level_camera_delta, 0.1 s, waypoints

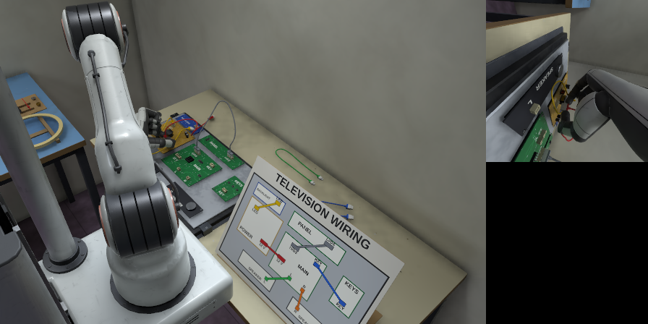R -247 903 1124, 67 52 53, -63 1 78, 8, tips 24 45 155, 25 85 158, 9 64 89, -14 61 79, -32 60 72. Base. Camera 967, 0 67 74, 100 0 0

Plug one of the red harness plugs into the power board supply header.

R500501499502498500492t501508498i502492496m500500500r500500500l501500500 B500500500
